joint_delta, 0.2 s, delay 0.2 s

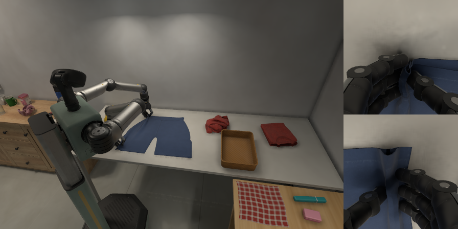R joints 88 -21 -113 95 -68 -4 80, 286 160 19, 0 0 -100, -59 81 0, 11, tips 0 -25 145, 23 3 147, 0 4 147, -23 3 147. L joints 89 22 -125 47 -61 22 -111, 676 301 20, 1 -1 -100, 60 -80 1, 4, tips 0 15 145, 23 0 146, 0 -7 147, -23 -4 146. Torso joints 725. Base. Camera -118 -1032 1108, 51 63 -58, 74 -67 -7

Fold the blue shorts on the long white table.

R507503509510493505507489t500525490i500489494m500488493r500488494 L509504502510493497502496t500475488i500511494m500515493r500511494 B500500500
